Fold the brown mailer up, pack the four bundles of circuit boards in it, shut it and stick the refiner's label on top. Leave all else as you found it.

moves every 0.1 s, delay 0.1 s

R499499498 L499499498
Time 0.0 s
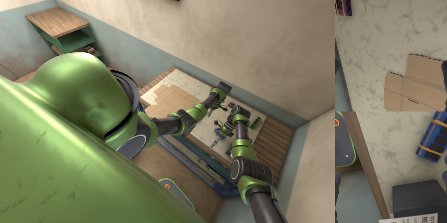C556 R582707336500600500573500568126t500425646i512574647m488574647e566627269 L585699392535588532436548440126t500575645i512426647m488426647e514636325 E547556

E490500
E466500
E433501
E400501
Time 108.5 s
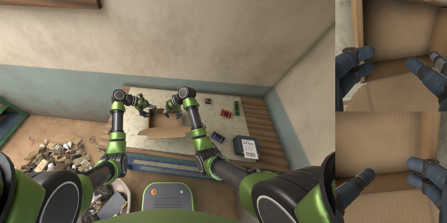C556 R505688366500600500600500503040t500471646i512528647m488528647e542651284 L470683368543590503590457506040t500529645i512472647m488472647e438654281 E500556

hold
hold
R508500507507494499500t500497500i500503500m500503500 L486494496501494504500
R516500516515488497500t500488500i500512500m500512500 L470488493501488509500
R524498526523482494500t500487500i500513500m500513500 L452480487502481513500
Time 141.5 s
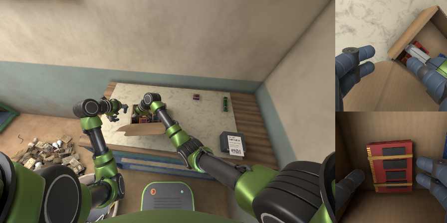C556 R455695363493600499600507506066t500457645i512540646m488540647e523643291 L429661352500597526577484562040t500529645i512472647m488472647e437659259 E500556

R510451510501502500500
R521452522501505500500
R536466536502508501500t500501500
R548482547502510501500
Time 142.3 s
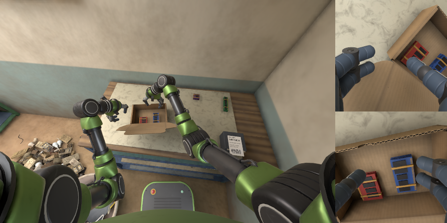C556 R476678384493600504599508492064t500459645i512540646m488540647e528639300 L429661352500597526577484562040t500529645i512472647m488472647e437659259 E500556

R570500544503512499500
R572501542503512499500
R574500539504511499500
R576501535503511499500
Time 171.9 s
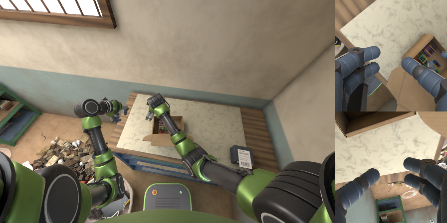C556 R466691369462592493479484403027t500478644i512522646m488523646e528649283 L430664352505597522578483561027t500522645i512478646m488478646e437659260 E500556

R508498509483533524500t500496502i500502501m500502501 L502511499497502496500
R511497511483533524500t500496501m500501501 L502512499497502495500
R513495513483533523500 L503513499497502494500
R516494515483534522500 L504514499496502493500
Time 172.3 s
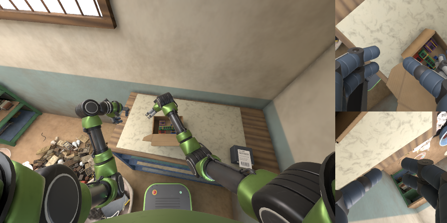C556 R468690372436577496454458422026t500479645i512521646m488522646e533650284 L431668352510598518578481560029t500524645i512478646m488477647e436659260 E500556

R518493517483534522500 L504514498496502493500
R521494519482534521500 L504515498496502493500
R523495519482534521500 L503515498496502493500
R526495519481534520500 L503515498496502493500
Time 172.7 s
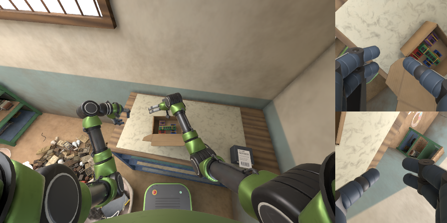C556 R472688378420559510444432453029t500477645i512522646m488522647e537651283 L432673352518597514578477559029t500524645i512478646m488477647e436659260 E500556

R528496519481535520500 L503515498496502493500
R532497520481535520500 L504514498496502492500
R534498520481535520500 L504514497496502492500
R537500518480534519500 L503513497497502492500
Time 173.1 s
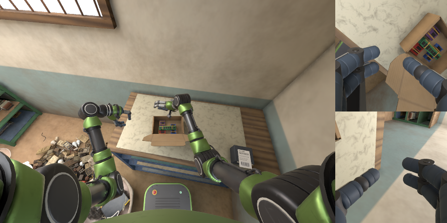C556 R481686386416545532451413491029t500477645i512522646m488522647e542652283 L433678351526596509577474558029t500524645i512478646m488477647e435659261 E500556

R539501517479534519500 L503513497497501492500
R542503515479534518500 L503512497497501491500
R543505514479534518500 L503512497497501491500
R544507511478533518500 L503512496497501491500
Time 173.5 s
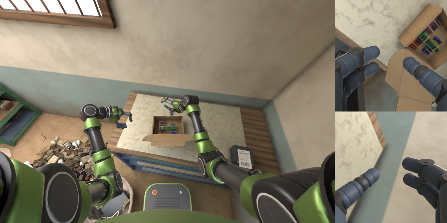C556 R493687392425537554474407528029t500477645i512522646m488522647e545653281 L434683351536593504575469558029t500524645i512478646m488477647e434659262 E500556

R545509509477533518500 L503513496497501492500
R546510505477533518500 L503512496497501491500
R547512502476532518500 L504511496497501491500
R546513499476532518500 L503510496497501491500
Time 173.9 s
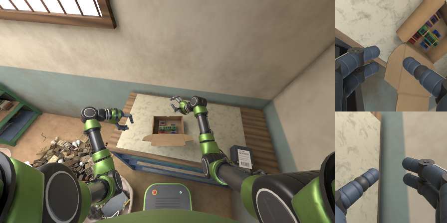C556 R508690396441539570509416554029t500477645i512522646m488522647e549654280 L435687350545589500573463558029t500524645i512478646m488477647e433659262 E500556

R546514497475532518500 L503510496497500491500
R544516493475531518500 L502509496497500491500
R543516489474531518500 L502509496497500491500
R541517485474530518500 L502509496498500491500
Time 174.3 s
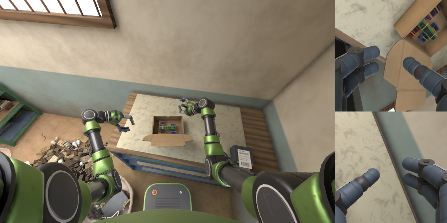C556 R524694396459550576546439565029t500477645i512522646m488522647e552655278 L436690349554584497569458559029t500524645i512478646m488477647e432659263 E500556

R540517482473530519500 L503509496498500491500
R537517480473529519500 L503509495498499491500
R535516477472528519500 L503508495498499492500
R532515474471527519500 L504508494498499492500
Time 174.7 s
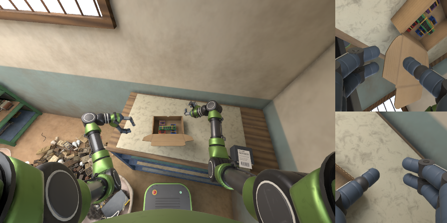C556 R537701391472565571577471557029t500477645i512522646m488522647e555656275 L437693348562578495564453561029t500524645i512478646m488477647e432658264 E500556

R529514471471526520500 L505508494498499492500
R526512468471525520500 L506508494498499492500
R523510466470525521500 L506507494499499492500
R520507465470524521500 L506507493499499492500
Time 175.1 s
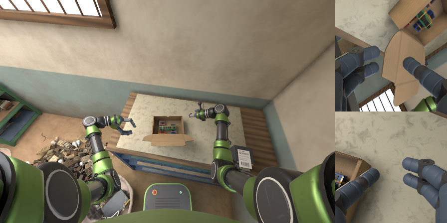C556 R547706382474580555594506535029t500476645i512522646m488522647e558656273 L438696346569572494559449563029t500524645i512478646m488477647e431658263 E500556

R517505464469523522500 L506507493499498493500
R514502463469522523500 L506508493498498493500
R511499462469521523500 L506508493499498494500
R509495462469519524500 L508507492499499495500
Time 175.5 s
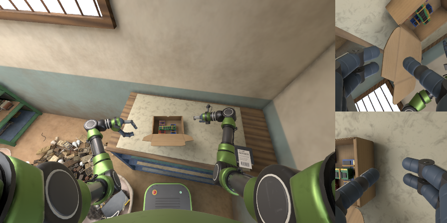C556 R553708370465588533593536502029t500476645i512522646m488522647e560657270 L440699344575565494553445564029t500524645i512478646m488477647e432659262 E500556

R508491462468518524500 L509507492
R507487462468517526500 L511506491499500498500
R505484462468516526500 L511506491500499498500
R500482461469514527500 L511506491
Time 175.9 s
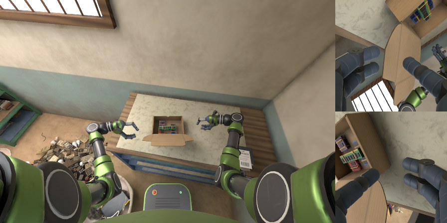C556 R555706357446583512577554466029t500476645i512522646m488522647e562657267 L443701342578562494550443565029t500524645i512478646m488477647e433659260 E500556

R494484460471513526500 L511506491
R480496460478510521500 L510506491500500499500
R468508461486507515500 L509505492
R470512472 L507504494500500499500
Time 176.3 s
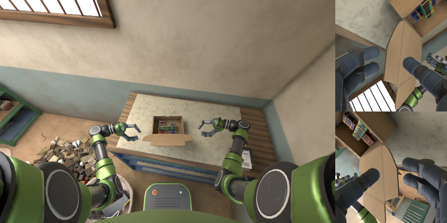C556 R553701344425566497553558437029t500476645i512522646m488522647e561659262 L447703340579561495548442566029t500524645i512478646m488477647e434660257 E500556

R481508484498501504500
hold
hold
hold
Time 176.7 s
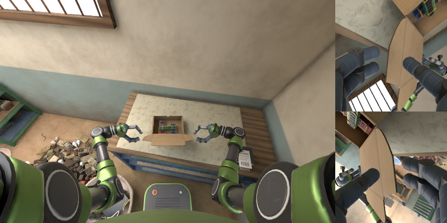C556 R546704338420560496546558433029t500476645i512522646m488522647e557660255 L449704339580560495548442566029t500524645i512478646m488477647e436660257 E500556

L500499499
R490499499501498497500 L511499498500501503500
R470499498502496492500 L530500497501504508500
R455500497504490482500 L545500496504510517500
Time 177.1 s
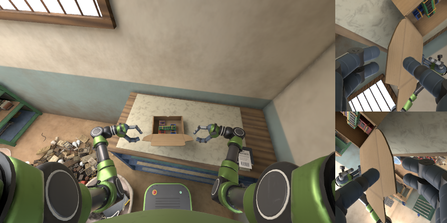C556 R545704337420560496547558433029t500476645i512522646m488522647e556660255 L449704338579560495548442566029t500524645i512478646m488477647e436660256 E500556

R451500495508483472500 L549500495508517528500
R459499495513476463500 L541499495513524536500
R472499496516471458500 L529498496517529541500
R483497499516467458500 L518496499517533541500
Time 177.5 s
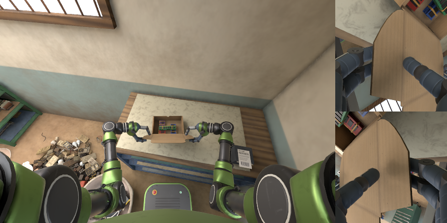C556 R531705337441580489571546447029t500476645i512523646m488523647e553660251 L463705337559580488572454552030t500524645i512477646m488477647e440660252 E500556

R489494502512463461500 L511494502512537539500
R490492505507462465500 L510492506507538536500i500502500
R489492507502464468500i500497500 L511491507503536532500i500502500m500501500
R486491509500472475500 L514491508501528525500t500496499i500505499m500504499
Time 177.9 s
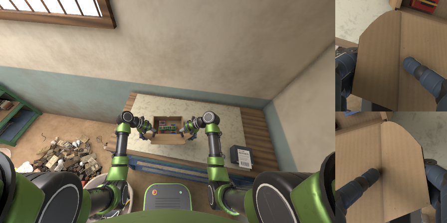C556 R527704337487598489598511486030t500476645i512525647m488523647e551660255 L467705338513598488599488512031t500524645i512474647m488477647e441660256 E500556

R482490509500482484500i500496500 L518490509500518515500t500493498i500507498m500506498
R479490508t500499501 L521490508500509508500
R477491506i500494499 L523491506t500503501i500504499m500497500
R478494504500499500500 L523494503m500495501
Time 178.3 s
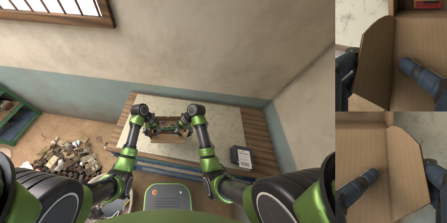C556 R523702340513599489599489511031t500476645i512527648m488523647e548659264 L471702340488599489599511487023t500518644i512474647m488482645e445659264 E500556

R480497501i500491498 L521496501i500504499m500496501
R494497501500506506500i500491497 L506497502500494494500i500505499
R516495504500517515500m500496499 L483495504500483485500i500506499m500503500
R537492508499529525500m500494499 L462492509498471474500m500506499
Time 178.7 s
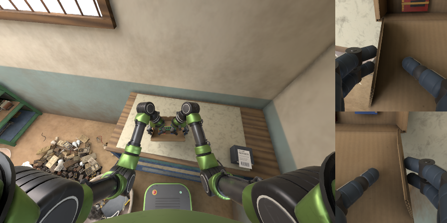C556 R517700341513599489599489512032t500476646i512523647m488527648e546658266 L477700342487599489598512487033t500523645i512475647m488472647e446658267 E500556

R549488513497538534500m500495499 L451488513497462466500i500505499m500505499
R553489512492543541500m500499500 L448489512492457459500
R553495507485544548500i500502501 L447495507485456452500i500499500m500501500
R550506495482541553500i500504501m500501500 L449506496481459447500
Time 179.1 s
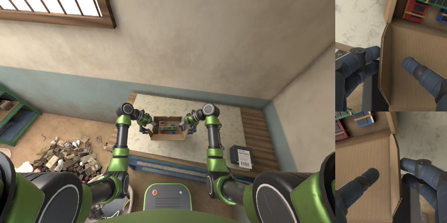C556 R529697345475596488594521475027t500476646i512518645m488521647e553659262 L465697346525596488595479523027t500523645i512480646m488478646e440659263 E500556

R545518482482537556500i500504501 L455518482482463444500
R534520478487529547500 L466521477487471453500i500498500
R520514483493519530500 L481515482493481470500
R508506491 L492506491
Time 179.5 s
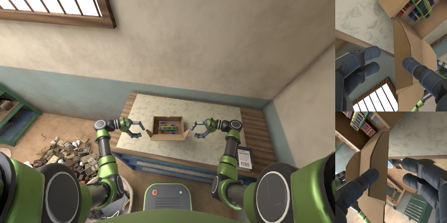C556 R543701341421561494549557434029t500476646i512521646m488522647e557660257 L451701342579561493550443565028t500523645i512478646m488478647e435660258 E500556

hold
hold
hold
hold
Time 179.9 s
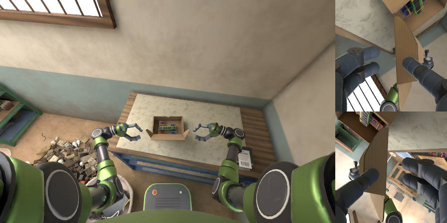C556 R545702340414551500536561429029t500476646i512522646m488522647e557660256 L449702341586551499537439570029t500523645i512477646m488478647e435660257 E500556

hold
R499499497
L501499498
R499500498
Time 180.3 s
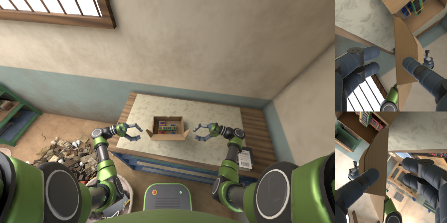C556 R545702340414552500537560429029t500476646i512522646m488522647e557660256 L450702341586552499538439570029t500523645i512477646m488478647e435660257 E500556

hold
L500500499
hold
hold
R494500497495503504500t500493500i500509501m500508500 L504500498495497496500t500508500i500492500m500492500
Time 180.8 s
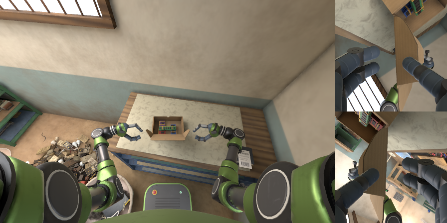C556 R544702340414552500537560429029t500476646i512522646m488522647e557660256 L450702341586552498538439570029t500523645i512477646m488478647e435660257 E500556

R489501496490507508500 L509502497489494492500
R484503494485509511500i500507500 L512503496485492489500m500493500
R482503494485511512500 L514503495485490489500
R477505491489515511500 L520504492489486489500
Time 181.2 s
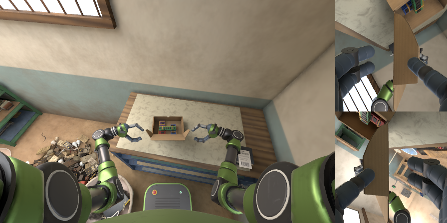C556 R542702339411546500529556422042t500470646i512529647m488529647e556660254 L452703340589546498530444577043t500530645i512471646m488471647e436660255 E500556

R472505490494519510500 L527505490494482490500
R472504491498520509500 L528503491498480491500
R475500494500519507500t500499500 L525501494500480493500
R478498499501518506500 L522499498500482494500
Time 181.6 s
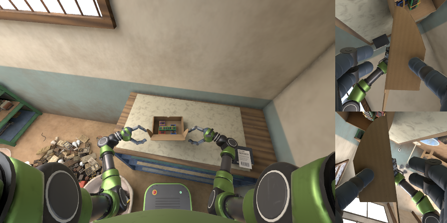C556 R533704337407536513507550414044t500469646i512530647m488530647e550660243 L460704338593535510510450586044t500531645i512470646m488470647e441661245 E500556

R479498502501516505500t500499499 L520498502500484495500
R481498502500513504500 L519498502500487496500t500501501
R483499500500509503500 L517499500500491497500
R485500499t500499500 L516500498
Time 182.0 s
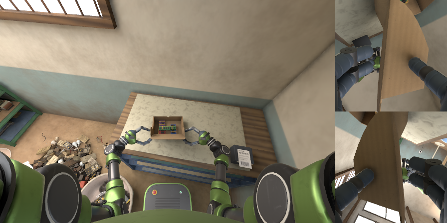C556 R526703338409530530488551415044t500469645i512530647m488530647e546660234 L466703339591530528491450586044t500531645i512470646m488470647e445660236 E500556

R486500498500501501500 L514500498500499500500
hold
Rt500499501
R498500499 L502500499501501500500
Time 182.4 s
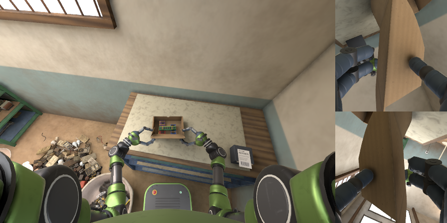C556 R522703338410528534484550415045t500468645i512530647m488530647e546659230 L471703339591529531487450586045t500532646i512470646m488470647e445659232 E500556

hold
Lt500500499
hold
R497499499500498499500i500495500m500495500 L502499499499502500500t500499500i500505500m500505500
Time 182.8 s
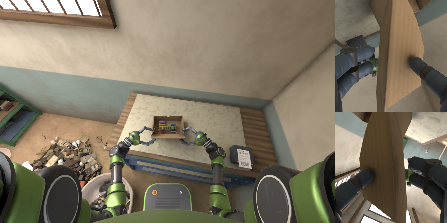C556 R522703338410528534484550415046t500467646i512530647m488530647e546659230 L471704339591529531487449585046t500532646i512470646m488470647e445659232 E500556

R495499499499495498500 L504498500498504501500t500500501
R493498500498492497500i500495500m500495500 L506498500498508503500t500501500m500505500
R492498500499490497500i500495500m500495500 L507498500499510504500t500501500i500504500m500505500
R493499499499489497500i500495500m500495500 L507500499500511504500i500504500m500505500
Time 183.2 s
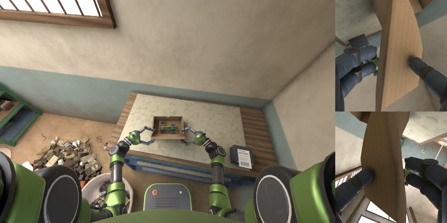C556 R521703338409530530488550414041t500467646i512526647m488526647e547659231 L472703339592530527491451586041t500532646i512474646m488474647e445660234 E500556

R494501498500489497500i500495500m500495500 L506500498500511503500i500504500m500505500
R495500500497488497500i500495500m500495500 L505500500497512503500i500504500m500505500
R496498505492486497500i500495500m500495500 L504498504492514503500i500504500m500505500
R497497509487486497500i500495500m500494500 L504496510488514503500i500504500m500501500
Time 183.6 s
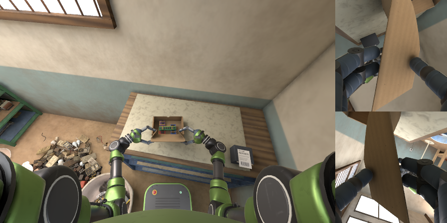C556 R519703338407533518500549413036t500467646i512520647m488520647e548660236 L474704338593534515503451587037t500533645i512478646m488479647e443660238 E500556

R498496513485489497500i500495500m500498500 L503496512485511502500i500504500
R499496514484492498500i500495500m500500499 L502496513484508502500i500504500
R500497513484494498500i500495500 L501497513484506502500i500504500
R500498512484495499500t500511497i500493497m500491497 L500498512484505502500t500499500i500499500m500501500
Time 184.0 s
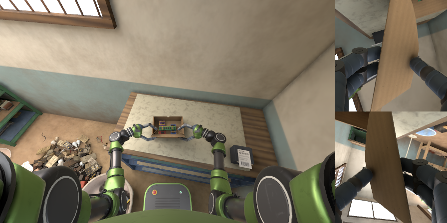C556 R518703341407537500514535407032t500467646i512516647m488517647e551661245 L475703342593537497517465592034t500533645i512482646m488480647e441660248 E500556

R500499512484495499500t500521493i500486493m500483494 L500499513484505502500t500494499i500503499m500505499
R500500513485495499500t500529489i500480490m500478491 L500500513484505502500
R500501514485495499500t500520492 L501501513485505501500t500494499i500504499
R500501514486495499500t500514496i500484494m500484494 L501501513486505501500t500495499i500504499m500504499
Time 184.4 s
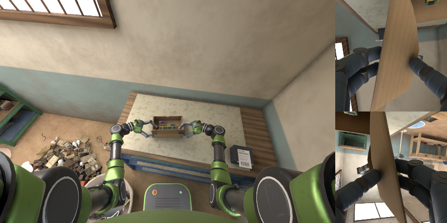C556 R518702345408537488520517403006t500483641i512506643m488507643e553660254 L475702346592537485523483596030t500530645i512484646m488483646e439660257 E500556

R500501513488495499500 L500501512488505501500i500505499m500504499
R500502510491496499500i500485494m500485494 L500501510491504501500t500496499
Rt500514495i500484492m500484493 Lt500495500i500505499m500504499
Ri500483492m500484493 Lt500494499i500505498
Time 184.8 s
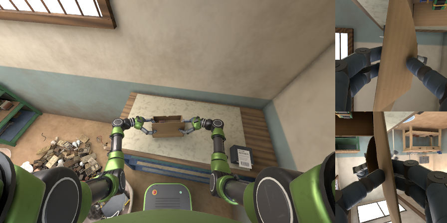C556 R518702349409534478525504403002t500485641i512504644m488504643e555659264 L475703350590535475528497596025t500528645i512486646m488486646e437658266 E500556

Rt500515494 Lt500493499i500506498m500505499
L500500499500501500500t500493498i500508497m500506498
Lt500493498i500509497m500506498
Lt500493499i500509498m500507498
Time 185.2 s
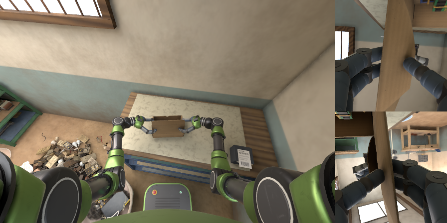C556 R518702350409534476526501403002t500484642i512503644m488503644e555658265 L475703351590535473529499596019t500524644i512487646m488489645e436658268 E500556

Lt500494499i500510497m500507498
Lt500493498i500511496m500508497
Lt500492498i500512496m500509497
Lt500492498i500512496m500509497
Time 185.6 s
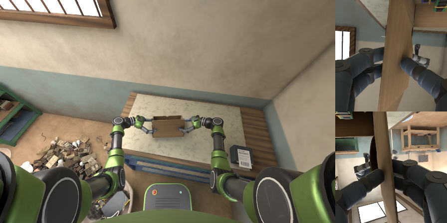C556 R518702350409534477525501403002t500484642i512503644m488502644e556658266 L475703350590534473530499596012t500520644i512490646m488491645e436658268 E500556

Lt500492498i500512496m500509497
Lt500492498i500512496m500509497
Lt500491497i500512495m500509496
Rt500515494 Lt500491497i500512495m500510496
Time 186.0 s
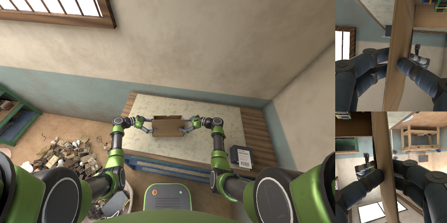C556 R518702350409534477525501403002t500484642i512503644m488502644e556658265 L475703350590534473530499596003t500515643i512495645m488496644e437658268 E500556

Rt500507498i500492496m500493497 L501501501t500490497i500513495
R499504498t500499500i500500501m500500501 L501505500t500489496i500513494m500511495
Rt500499500i500502500m500502500 L501506500t500488496i500514494m500512495
R499503499t500498500i500503500m500503500 L501506500t500487495i500515493m500513494
R499502500500499500500t500497500i500504499m500504499 Lt500486494i500516492
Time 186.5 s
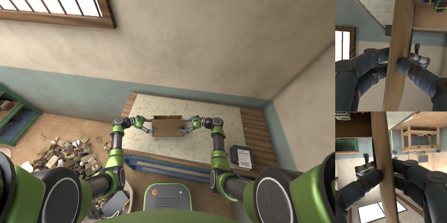C556 R518702350409535477526501403006t500482642i512505645m488504644e556658266 L475703351590534473530499596002t500515643i512495645m488497644e436658269 E500556

R499501501t500490501i500515501m500515501 Li500517492m500514493
R501498504t500477503i500525502m500526502
R505494507t500465502i500530502m500531503 Lt500485493i500518491m500515492
R512492510t500457498i500532501m500533501
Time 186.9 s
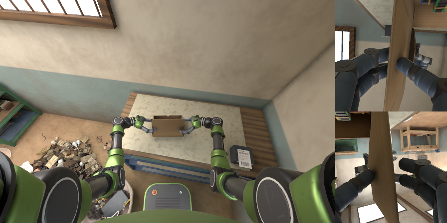C556 R518702351409535476526501404040t500465645i512523646m488522646e556658267 L475703351590534473529498596001t500514643i512495645m488497644e436658269 E500556

R521494511t500461494i500525500m500525500 Lt500483493i500519490m500516492
R530497510t500485498m500516499
R538499507t500507502 Lt500482492i500520489m500516491
R541494502504499496500t500517504m500503500
